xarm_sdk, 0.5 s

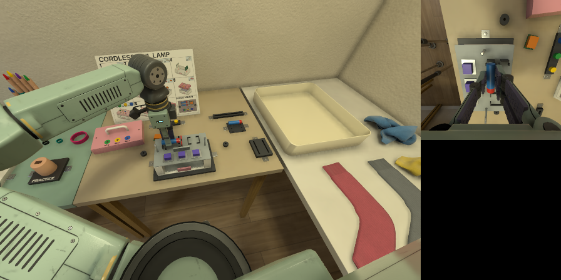R 644 -2 115, 0 0 -100, 99 -14 0, 17. Base. Camera 230 -25 546, 63 -21 -75, -31 -95 0
arm.set_servo_cartesian([644.4, -2.5, 115.4, 179.8, 0.0, 81.7])
arm.set_gripper_position(118)
base.move(0.0, 0.0, 0.0)

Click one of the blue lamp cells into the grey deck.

arm.set_servo_cartesian([644.0, -3.5, 99.9, 179.8, 0.1, 81.7])
arm.set_gripper_position(0)
base.move(0.2, -0.1, 0.0)
